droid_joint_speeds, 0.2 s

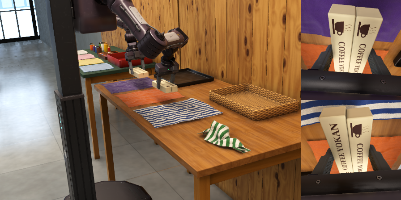R joints 18 44 -44 108 -73 -31 33, 350 -113 105, 0 34 -94, -100 0 0, 63. L joints 27 71 -58 105 -58 -6 21, 359 271 101, 0 -34 -94, 100 -1 0, 63. Torso joints 880. Base. Camera -407 -1698 588, 37 88 -30, 91 -41 -6

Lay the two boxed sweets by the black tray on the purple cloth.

[0.00, 0.00, 0.00, 0.01, 0.00, -0.01, 0.01, 0.45, -0.01, 0.01, 0.00, 0.00, 0.01, 0.01, -0.01, 0.45, 0.000, -0.028, 0.037, 0.00]
